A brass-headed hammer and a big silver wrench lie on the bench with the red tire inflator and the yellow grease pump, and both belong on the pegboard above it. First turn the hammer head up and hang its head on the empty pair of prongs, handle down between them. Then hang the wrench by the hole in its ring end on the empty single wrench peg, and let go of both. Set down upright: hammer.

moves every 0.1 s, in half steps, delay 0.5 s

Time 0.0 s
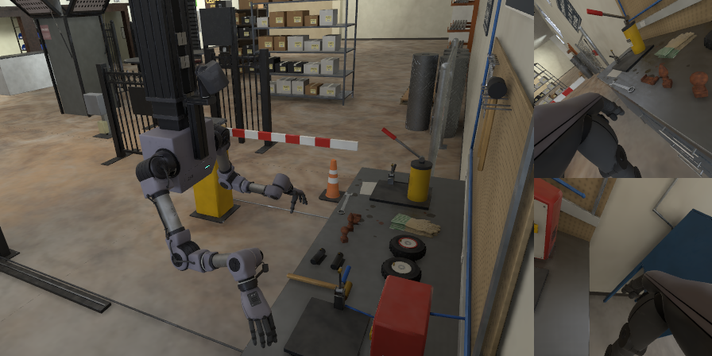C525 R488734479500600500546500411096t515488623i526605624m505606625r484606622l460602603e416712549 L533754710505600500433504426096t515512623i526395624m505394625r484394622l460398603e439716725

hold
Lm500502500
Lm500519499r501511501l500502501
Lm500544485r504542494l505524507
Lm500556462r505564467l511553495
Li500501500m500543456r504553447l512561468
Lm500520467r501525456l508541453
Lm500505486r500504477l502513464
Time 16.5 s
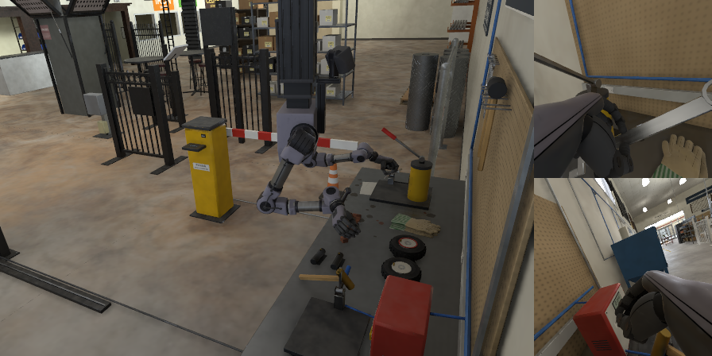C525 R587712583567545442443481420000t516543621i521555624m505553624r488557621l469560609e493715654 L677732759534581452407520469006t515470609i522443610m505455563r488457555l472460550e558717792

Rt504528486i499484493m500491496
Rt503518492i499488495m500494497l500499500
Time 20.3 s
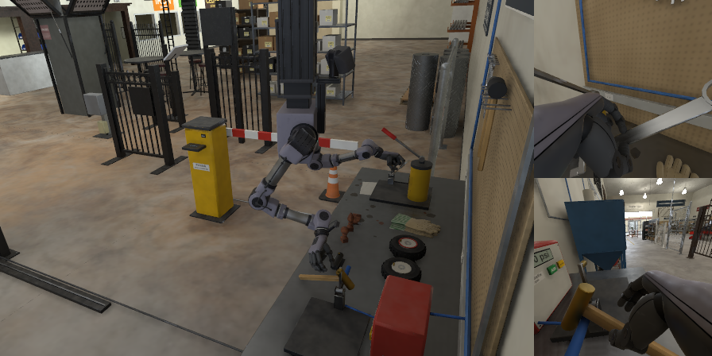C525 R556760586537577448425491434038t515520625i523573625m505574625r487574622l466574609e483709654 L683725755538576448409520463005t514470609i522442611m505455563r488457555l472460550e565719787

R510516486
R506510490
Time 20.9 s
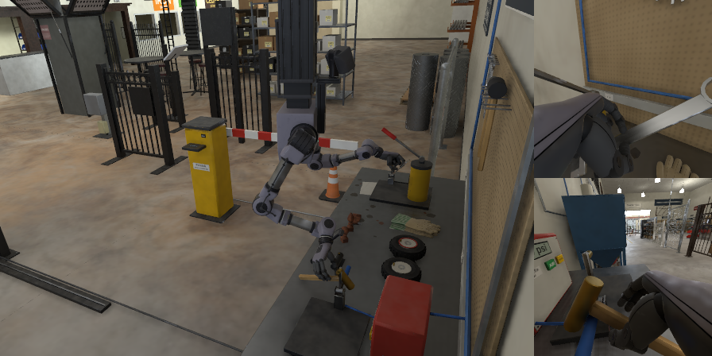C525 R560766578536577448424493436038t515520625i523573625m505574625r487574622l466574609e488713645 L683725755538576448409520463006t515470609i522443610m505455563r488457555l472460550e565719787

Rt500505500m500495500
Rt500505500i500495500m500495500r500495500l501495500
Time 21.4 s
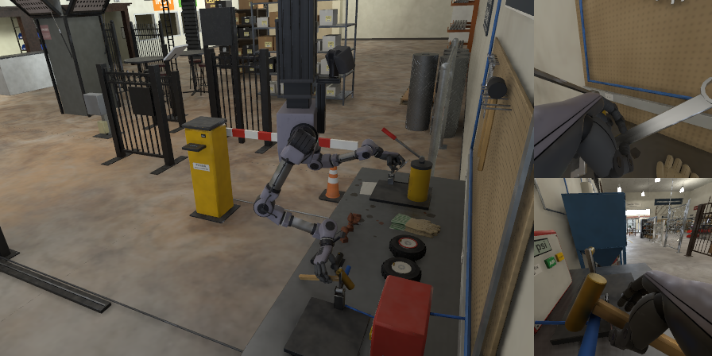C525 R560768577536578448424493436037t515521625i523573625m505573625r487573622l466574609e489713644 L683725755538576448409520463006t515470609i522443610m505455563r488457555l472460550e565719787

Rt500499500i500495500m500495500r500495500l501495500
Ri500495500m500495500r500495500l500499500
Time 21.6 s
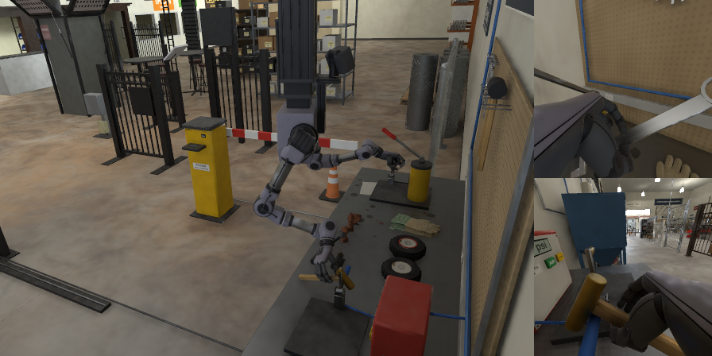C525 R560768577536578448424493436030t515524625i522569625m505570625r487570622l467570609e489713644 L683725755538576448409520463006t515470609i522443610m505455563r488457555l472460550e565719787

Ri500495500m500495500r500495500l500501500
Ri500499500m500495500r500495500
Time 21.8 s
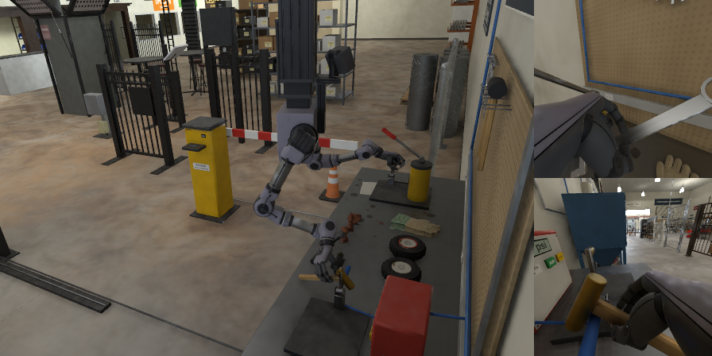C525 R560768577536578448424493436025t515527625i522567625m505567625r487567622l468568609e489713644 L683725755538576448409520463006t515470609i522443610m505455563r488457555l472460550e565719787

Rm500497500r500497500
Rt501514497i499493498m500497499r500498499l500499500
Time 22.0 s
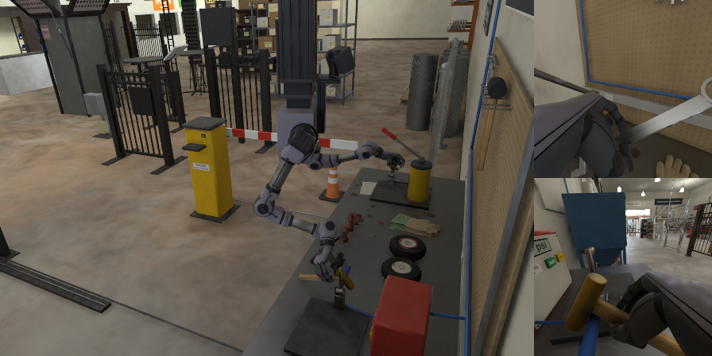C525 R560768577536578448424493436021t515528625i522564625m505564625r488564622l468565609e489713644 L683725755538576448409520463006t515470609i522443610m505455563r488457555l472460550e565719787

Rt502525492i499487495m500495497r500496498l500498500
Rt503533487i499483493m500492495r500494498
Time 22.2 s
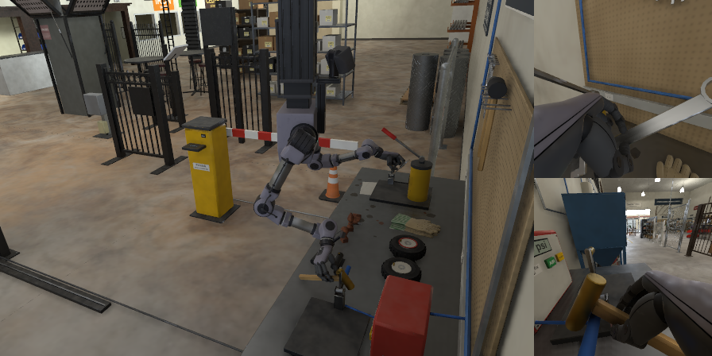C525 R560768577536578448424493436020t515527625i522561626m505561625r488561622l469563610e489713644 L683725755538576448409520463006t515470609i522443610m505455563r488457555l472460550e565719787

Rl500498500
Ri499483493m500491496l500498500
Rl500498499
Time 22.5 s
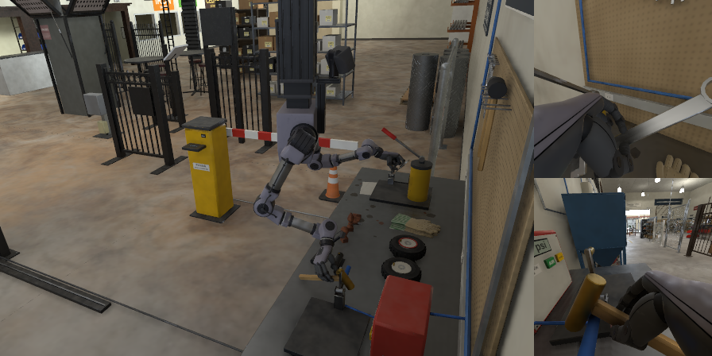C525 R560768577536578448424493436019t515526625i522560626m505558626r488559622l468565609e489713644 L683725755538576448409520463006t515470609i522443610m505455563r488457555l472460550e565719787

Rr501493497l500497499
hold
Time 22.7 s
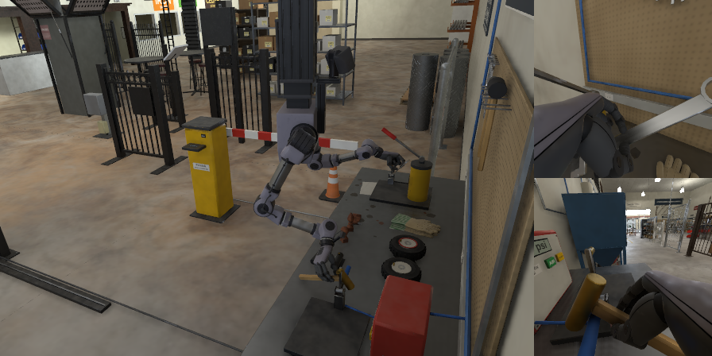C525 R560768577536578448424493436015t515529624i521559625m505558626r488559622l469563609e489713644 L683725755538576448409520463006t515470609i522443610m505455563r488457555l472460550e565719787

Rm500491496l499500500
hold
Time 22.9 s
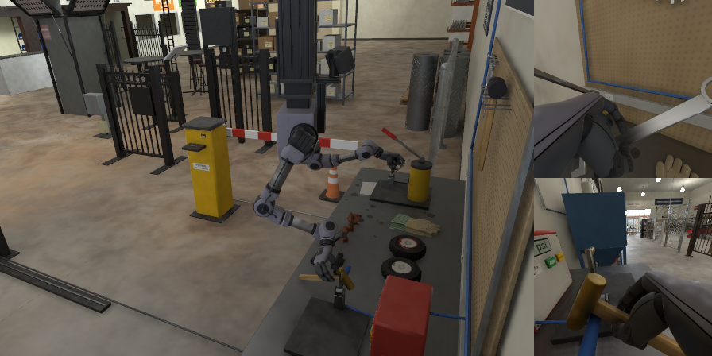C525 R560768577536578448424493436014t515530624i521559625m505558625r488558622l469563610e489713644 L683725755538576448409520463006t515470609i522443610m505455563r488457555l472460550e565719787

hold
hold
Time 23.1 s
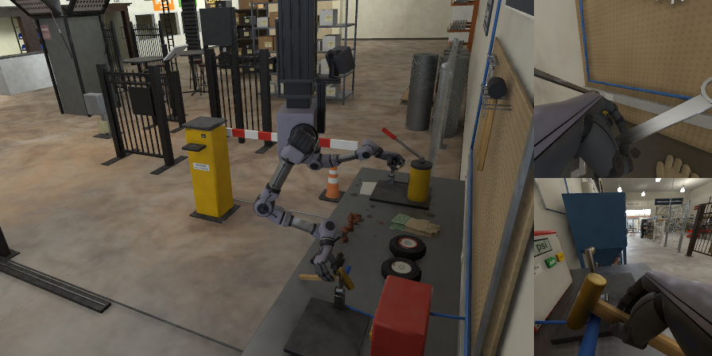C525 R560768577536578448424493436014t515530624i521558625m505558625r488558622l469562609e489713644 L683725755538576448409520463006t515470609i522443610m505455563r488457555l472460550e565719787

hold
hold
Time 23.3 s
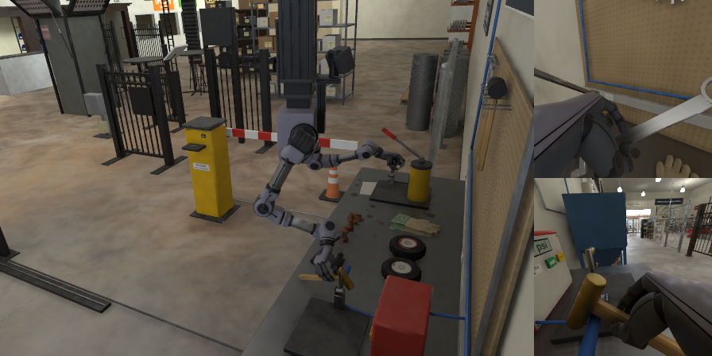C525 R560768577536578448424493436014t515530624i521558625m505558625r488558622l469562609e489713644 L683725755538576448409520463006t515470609i522443610m505455563r488457555l472460550e565719787

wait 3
R500498502
R498494502
R498486506498500498500
R496474508496500496500
R498462510494500494500
R500450512492500494500
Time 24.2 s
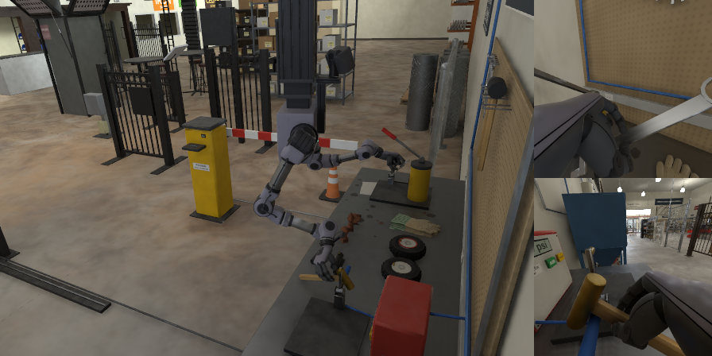C525 R560768577536578448424493436014t515530624i521558625m505558625r488558622l469562609e489713644 L683725755538576448409520463006t515470609i522443610m505455563r488457555l472460550e565719787

R502446514490500492500
R504442516488500488500
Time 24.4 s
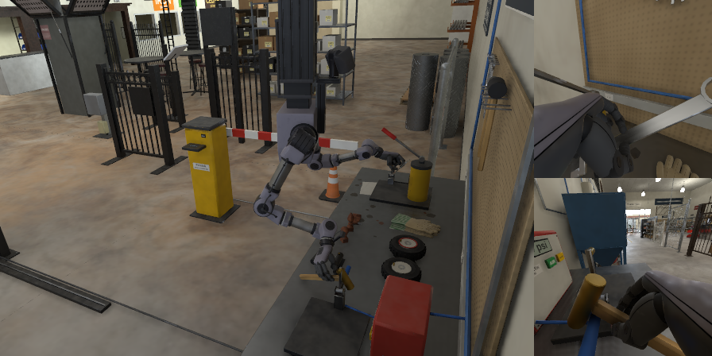C525 R560767577536578448424493436013t515530624i521558625m505558625r488558622l469562609e489713644 L683725755538576448409520463006t515470609i522443610m505455563r488457555l472460550e565719787

R506440514486500486500
R510440512486500488500
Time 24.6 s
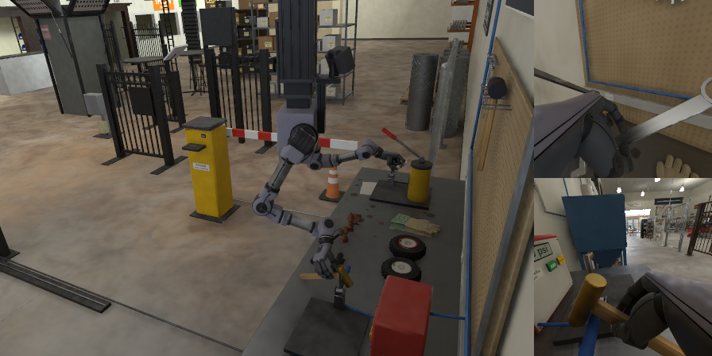C525 R560764578538576447424493436013t515530624i521558625m505557625r488557622l469562609e488712645 L683725756538576448409520463006t515470609i522443610m505455563r488457555l472460550e565719787

R508456508490500492500
R506472504494500494500t505531488i499485494r500495498
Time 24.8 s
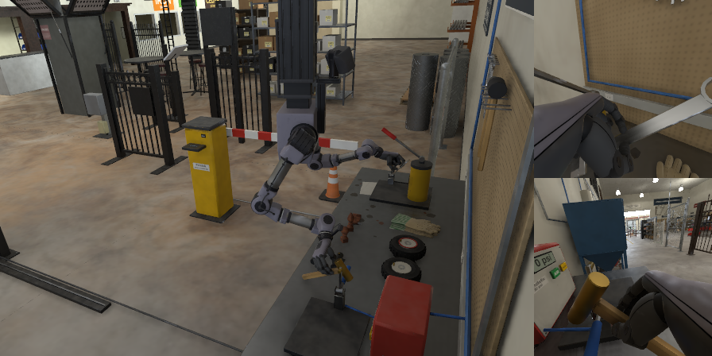C525 R560759580539573445423493436013t515530624i521557625m505557625r488557622l469562609e486711647 L683724756538576448409520463006t515470609i522443610m505455563r488457555l472460550e565719787

R502484502496500496500
hold
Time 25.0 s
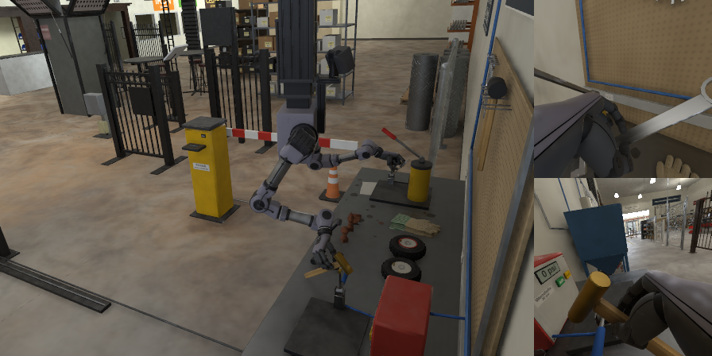C525 R560753581543569441423493436013t515530624i521557625m505557625r488557622l469562609e485710649 L683725756538576448409520463006t515470609i522443610m505455563r488457555l472460550e565719787

hold
hold
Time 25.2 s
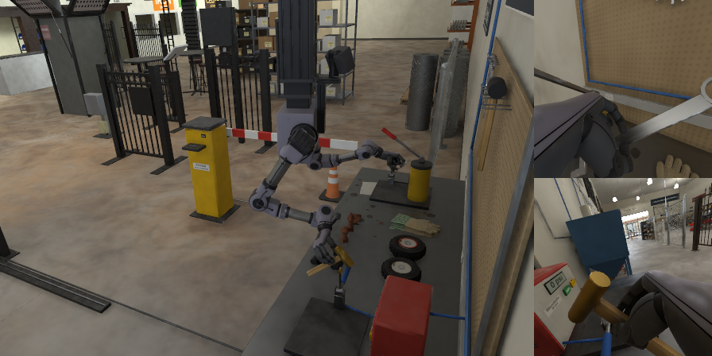C525 R562747582545564438423493437013t515530624i521557625m505557625r488557622l469562609e484710652 L683725756538576448409520463006t515470609i522443610m505455563r488457555l472460550e565719787

hold
R506492498 L502496498
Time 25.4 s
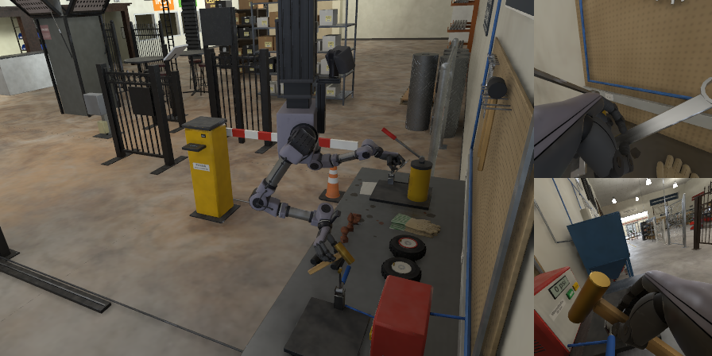C525 R562744583547562437423494437013t515530624i521558625m505557625r488557622l469562609e484710653 L683725756538576448409520463006t515470609i522443610m505455563r488457555l472460550e565719787

R514484496502498500500 L506492498498498500500
R528470492504498498500 L510486494496498498500
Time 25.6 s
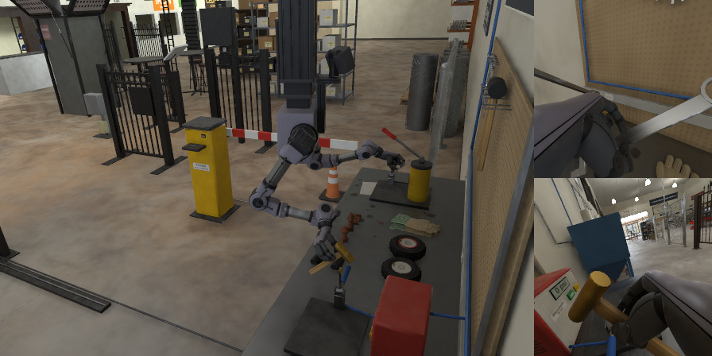C525 R562744583547561436423494437013t515530624i521558625m505557625r488557622l469562609e484710654 L683725756538576448409520463006t515470609i522443610m505455563r488457555l472460550e565719787

R540458490504496498500 L514480492494498498500
R554446485504492496500 L520472488494496496500
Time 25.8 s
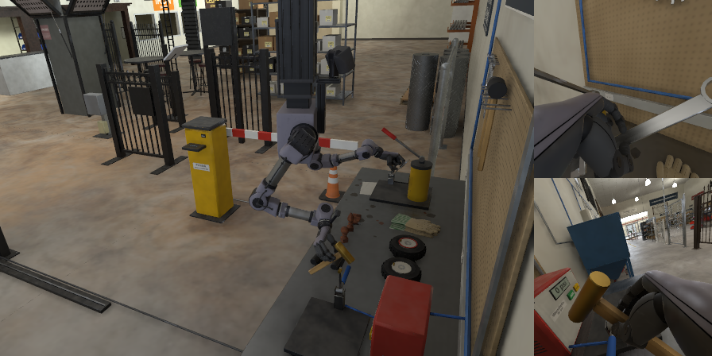C525 R562744583547561436423494437013t515530624i521558625m505557625r488557622l469562609e484710653 L683725756538576448409520463006t515470609i522443610m505455563r488457555l472460550e565719787

R562436483506490496500 L526466488492494496500
R568426481506488496500 L528462484490494496500
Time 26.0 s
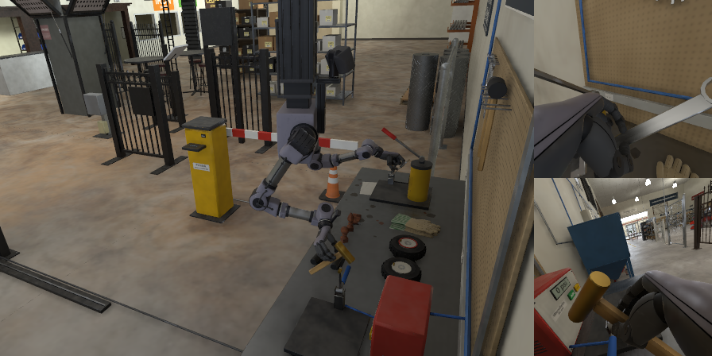C525 R563744582547561437423494437013t515530624i521558625m505557625r488557622l469562609e484710653 L683724755538576448409520463006t515470609i522443610m505455563r488457555l472460550e565719786

R570426483506488494500 L532456482488492496500
R572428483504486494500 L534448480486492496500
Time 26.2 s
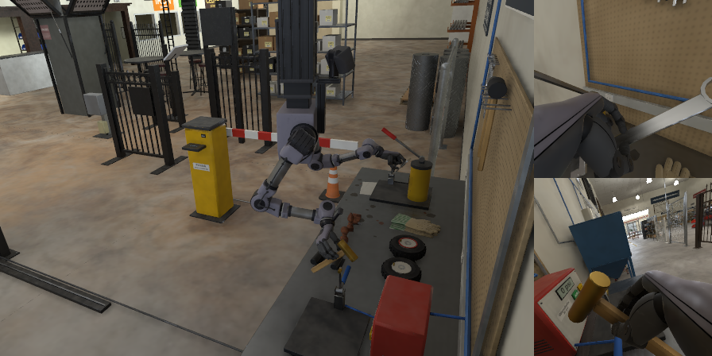C525 R566740581548562438423495436013t515530624i521558625m505557625r488557622l469562609e486711652 L684723755539575447410520462006t515470609i522443610m505455563r488457555l472460550e566720786

R574426479504484494500 L538444478486492496500
R574430479502484492500 L538444480486492494500
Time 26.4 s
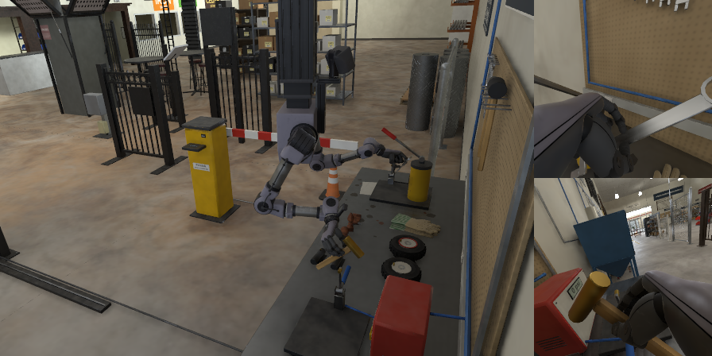C525 R572735580551562441426497433013t515530624i521558625m505557625r488557622l469562609e489713650 L686719754541573446411520460006t515470609i522443610m505455563r488457555l472460550e568720784

R576430477502484492500 L536446480486492494500
R576432477500482492500 L536444480486492496500
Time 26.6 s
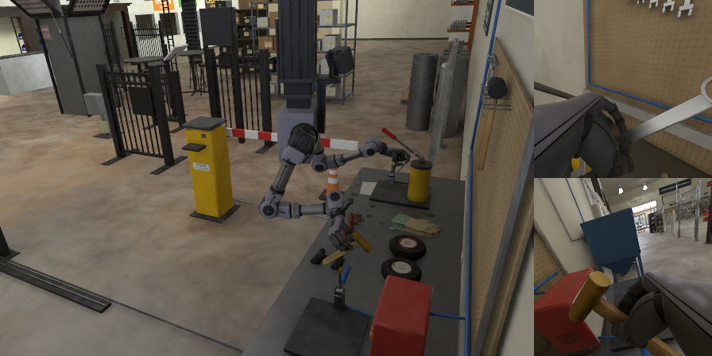C525 R580727578554563444428500430013t515530624i521558625m505557625r488557622l469562609e495717646 L690715752543570444412520457006t515470609i522443610m505455563r488457555l472460550e572720781

R576432477500482490500 L536444478486492496500
R576430475500480490500 L534442480486492496500
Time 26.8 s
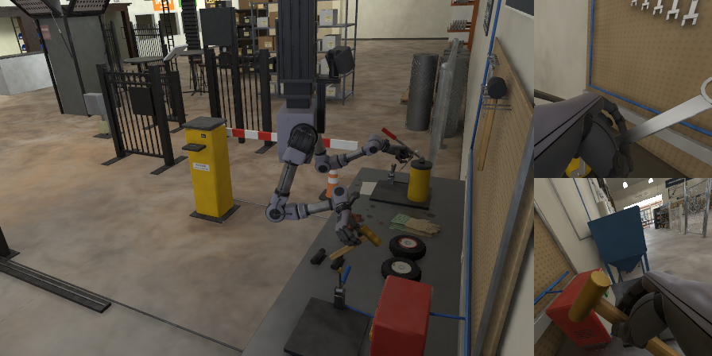C525 R588720577559562448432503426013t515530624i521558625m505557625r488557622l469562609e503720642 L693710749546567441414519453006t515470609i522443610m505455563r488457555l472460550e576721777

R574430475500480492500 L534444480486492496500
R570430477500480492500 L534444480484492496500
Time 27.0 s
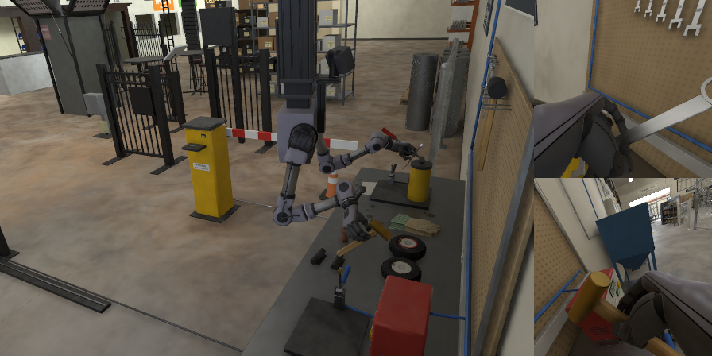C525 R596712574564561452437505423013t515530624i521558625m505557625r488557622l469562609e511722636 L697704747549562439416518450006t515470609i522443610m505455563r488457555l472460550e581720773

R568428479500480490500 L532442480486492496500
R568422477500480490500 L532440480486492496500
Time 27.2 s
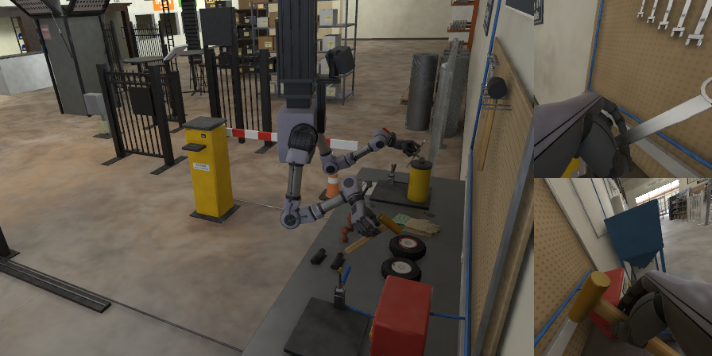C525 R604705572568559457442507419013t515530624i521558625m505557625r488557622l469562609e520723630 L701698745552559438417516446006t515470609i522443610m505455563r488457555l472460550e586720769

R564422477500480492500 L532442480486492496500
R560420479500478492500 L530442480486494496500
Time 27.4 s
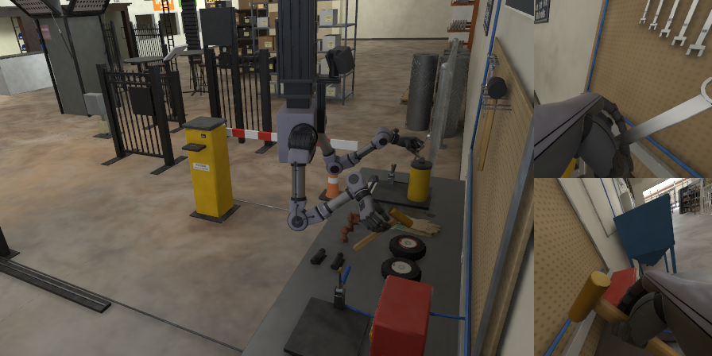C525 R613698570573556462449509415013t515530624i521558625m505557625r488557622l469562609e528722624 L705691743554555436419514443006t515470609i522443610m505455563r488457555l472460550e591718765

R558418481500478490500 L530440480486494496500
R554416483500478490500 L530442480486492498500
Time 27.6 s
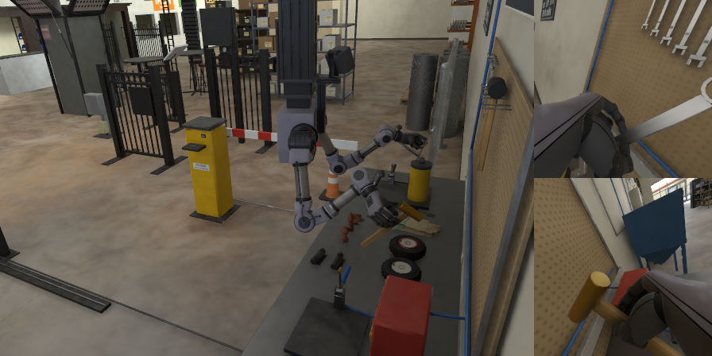C525 R620691568578554468456511411013t515530624i521558625m505557625r488557622l469562609e535720617 L709685741557550435421512440006t515470609i522443610m505455563r488457555l472460550e596716761

R552414484500476490500 L530440480486492498500
R546410484500476492500 L528440478486494496500
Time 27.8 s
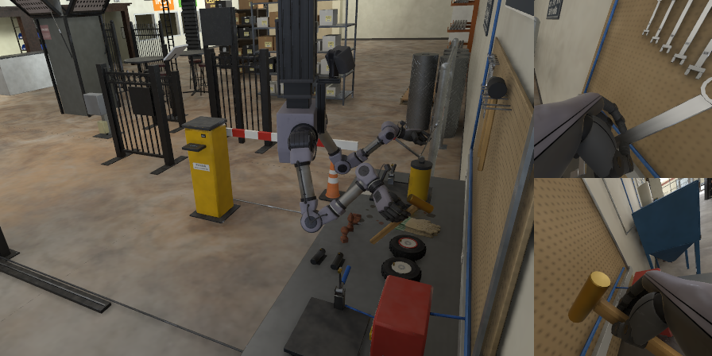C525 R628683566582551473462512408013t515530624i521558625m505557625r488557622l469562609e542717610 L712679738560546434423510437006t515470609i522443610m505455563r488457555l472460550e600714757

R540408486500476492500 L526440478486494496500
R534404488500474490500 L526438480488494498500
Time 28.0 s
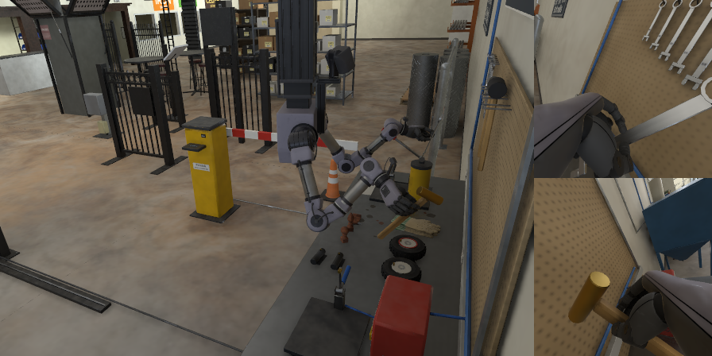C525 R634674564585549480471513405013t515530624i521558625m505557625r488557622l469562609e548712604 L715673736562542433424508435006t515470609i522443610m505455563r488457555l472460550e605711753

R530402486500472490500 L526438480488494498500
R524400486500472490500 L524440480486494498500
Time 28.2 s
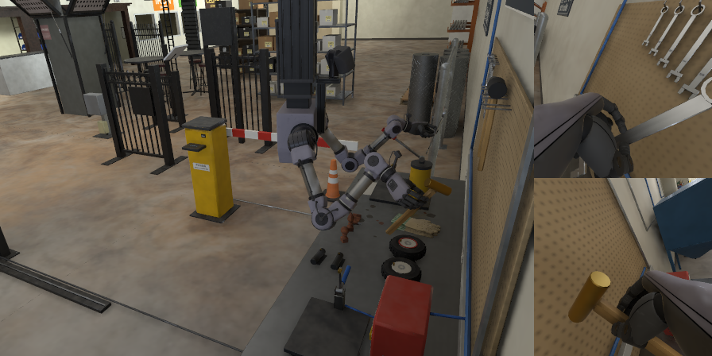C525 R640665562588546487479514403013t515530624i521558625m505557625r488557622l469562609e553707598 L719666734564538433426505432006t515470609i522443610m505455563r488457555l472460550e609708749

R518400488502472490500 L524438480486494498500
R512400488504470488500 L524436478486494498500
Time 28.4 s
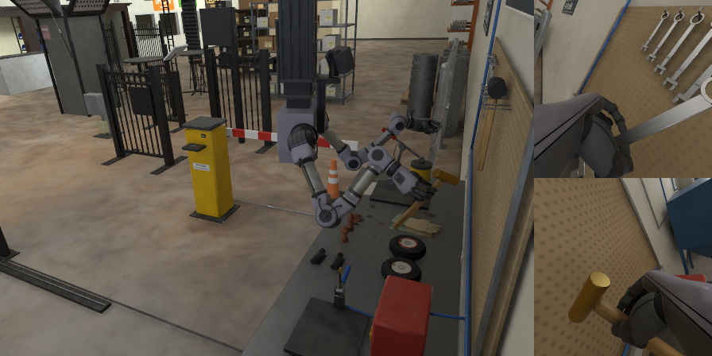C525 R645656561590543495488514402013t515530624i521558625m505557625r488557622l469562609e556701591 L722660732566533432428502431006t515470609i522443610m505455563r488457555l472460550e613704745

R506404488504470488500 L522438478488492498500
R500406488504470486500 L520436478488492498500
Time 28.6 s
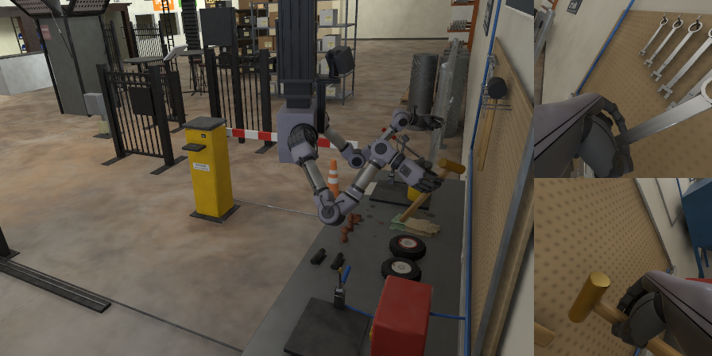C525 R649646560592540504498514401013t515530624i521558625m505557625r488557622l469562609e559694585 L725653730567530432429499429006t515470609i522443610m505455563r488457555l472460550e617700742

R498410488504470486500r500494497 L520436480488494498500
R494416488506472484500 L520438480486494498500
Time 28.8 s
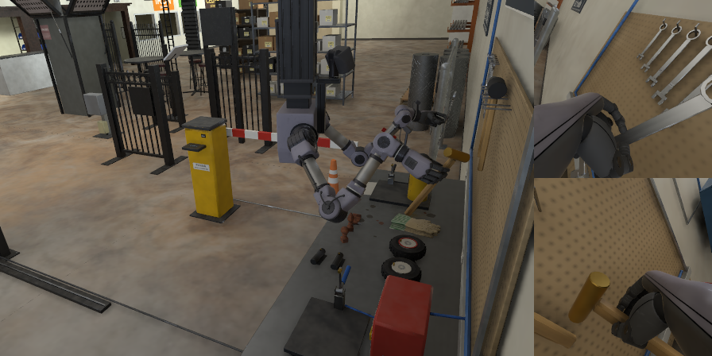C525 R651635559592537514509514401013t515530624i521558625m505557625r488557622l469562609e559686579 L727647728569526433431496428006t515470609i522443610m505455563r488457555l472460550e621696739

R490420488506472484500 L518438478486494498500
R486426486508472482500 L516438480488494498500
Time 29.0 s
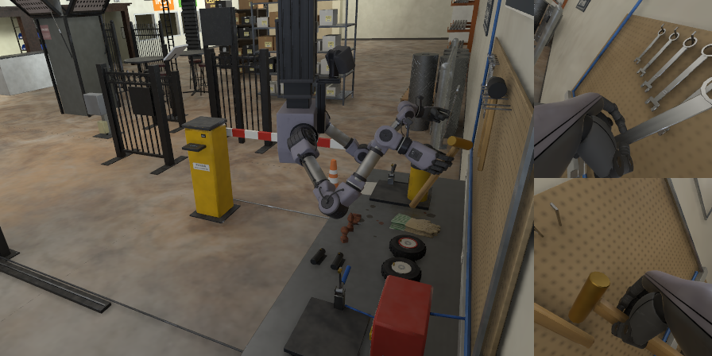C525 R652625558591533524520515403013t515530624i521558625m505557625r488557622l469562609e558678574 L730640725571522433433493426005t515470609i522443610m505455563r488457555l472460550e624691736

R486432484508474480500 L516444482490496498500
R484438482510476480500 L514450484490496498500
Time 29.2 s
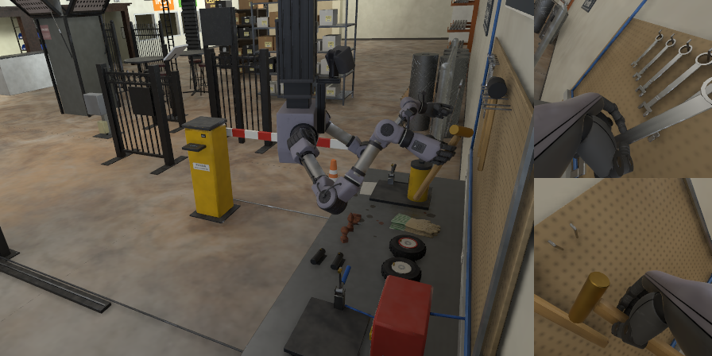C525 R652616558590528535532515406013t515530624i521558625m505557625r488557622l469562609e556670570 L732633723573519434435490425005t515470609i522443610m505455563r488457555l472460550e627686733

R484444482510480480500 L510458486492496498500
R484452484510482482500 L506464490494496498500
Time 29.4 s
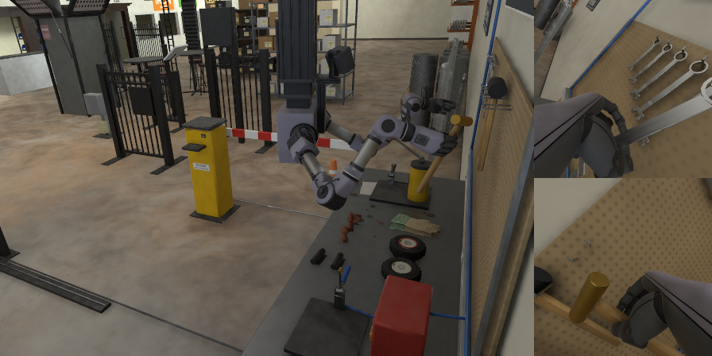C525 R651607557587522545542514411013t515530624i521558625m505557625r488557621l469562609e554664567 L734626721574515435436486424005t515470609i522443610m505455563r488457555l472460550e629681730

R488462488508486486500t505531487r500496498 L506472492496498500500
R492474492506492490500 L506480494496498500500
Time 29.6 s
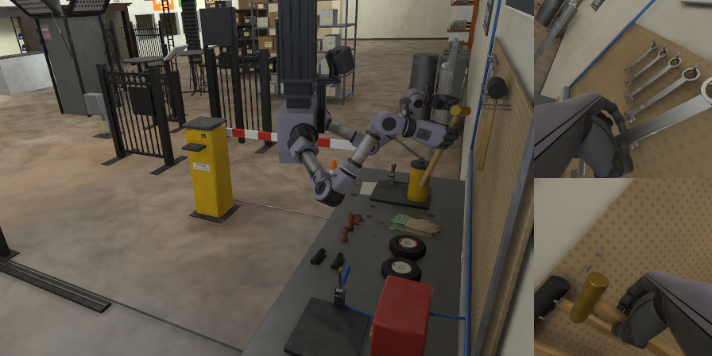C525 R650599556583516554552513416013t515530624i521558625m505557625r488557621l469562609e552659565 L736620719576512436438483424005t515470609i522443610m505455563r488457555l472460550e631675728

R496484496504496492500 L504488496
R498492498 L500496498
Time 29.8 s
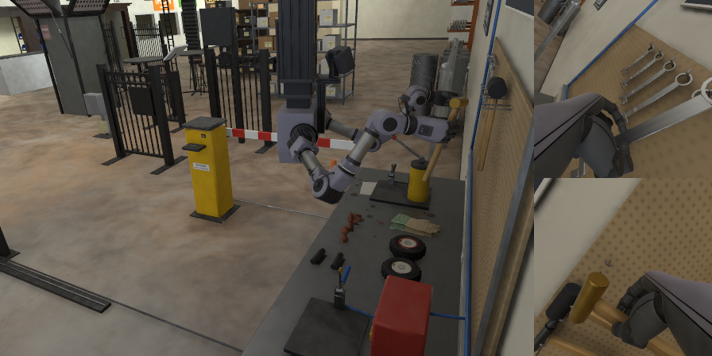C525 R648592555579508561560512421013t515530624i521558625m505557625r488557621l469562609e551655564 L737615717577509436438481423005t515470609i522443610m505455563r488457555l472460550e633671727

hold
hold
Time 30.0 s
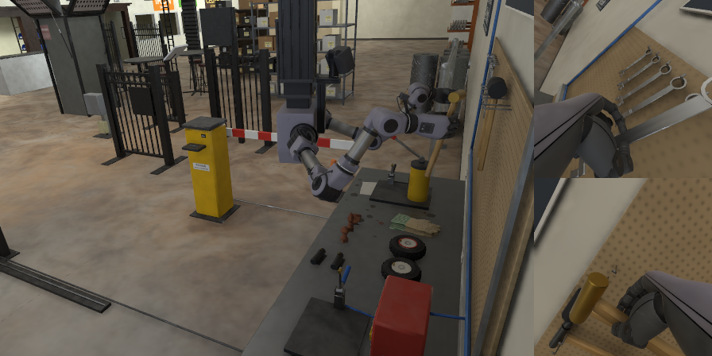C525 R646587553575501566566511426013t515530624i521558625m505557625r488557621l469562609e550653563 L738611716577507437439480423005t515470609i522443610m505455563r488457555l472460550e633668726

hold
R510500492500498500500
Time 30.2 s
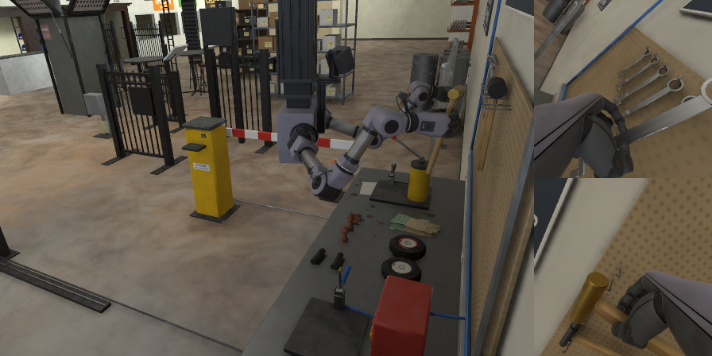C525 R645585553573497568568510427013t515530624i521558625m505557625r488557621l469562609e550652563 L738610716578507437440479423005t515470609i522443610m505455563r488457555l472460550e634665725

R522500482500498498500
R540500472502498494500
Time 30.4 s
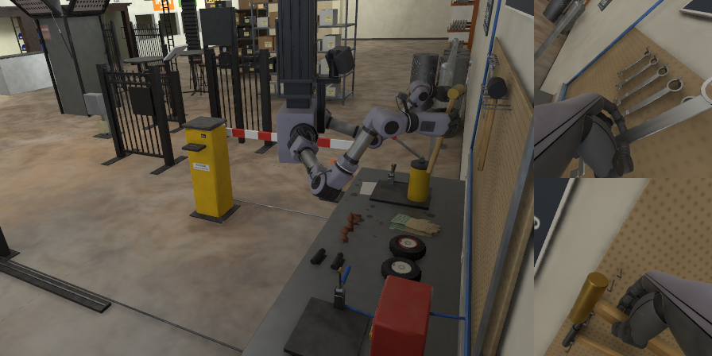C525 R645585553573496568568509428013t515530624i521558625m505557625r488557621l469562609e549652563 L738609716578507437440479423005t515470609i522443610m505455563r488457555l472460550e634665725

R550500464502498494500
R552500466502498494500
